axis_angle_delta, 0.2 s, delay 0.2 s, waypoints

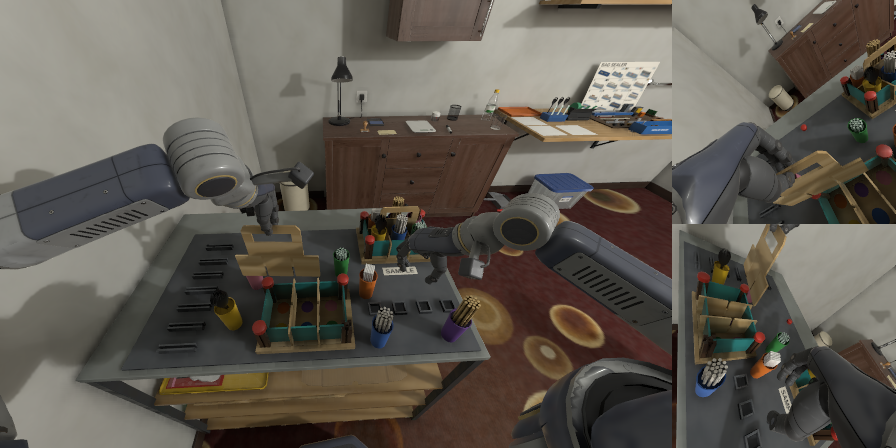R 409 -245 210, 0 0 -100, 78 63 0, 42, tips 15 18 124, 24 75 125, 6 76 125, -10 40 66, -21 40 59. L 493 62 314, 0 0 -100, -99 11 0, 0, tips 14 -39 124, 24 -52 126, 6 -54 125, -10 -42 56, -22 -41 51. Base. Camera 116 -14 647, 73 -12 -67, -16 -99 0

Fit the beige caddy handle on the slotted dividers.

right position: 0.0 0.0 0.0; rotation: -0.08 0.39 -0.92 0.8; gripper: 4.3; thumb: 0.0 -0.1 0.0; index: 0.0 0.0 0.0; middle: 0.0 0.0 0.0; ring: 0.0 0.0 -0.1; little: 0.0 0.0 0.0
left position: -5.2 -4.9 -3.1; rotation: -0.29 -0.63 -0.72 0.3; thumb: 0.2 -1.4 -0.4; index: -0.2 0.8 -0.3; middle: 0.0 0.5 -0.2; ring: 0.0 0.0 0.0; little: 0.0 0.0 0.0
base: 0.0 0.0 0.0
